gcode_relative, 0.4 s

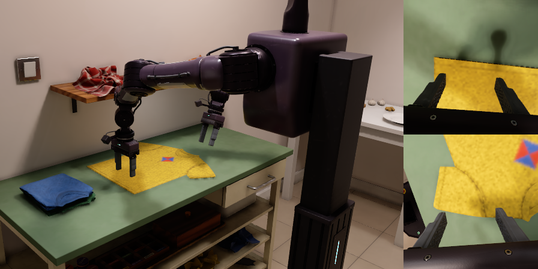R 526 -181 894, -2 38 -92, 94 -30 -15, 74. L 594 193 850, 0 0 -100, 100 0 0, 74. Base. Camera -550 1043 1492, 63 -70 -33, -73 -68 4

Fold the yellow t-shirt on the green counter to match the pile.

T1 G91 G1 X17.2 Y-10.3 Z9.3 A-11.5 B-1.4 C11.2 S74.0
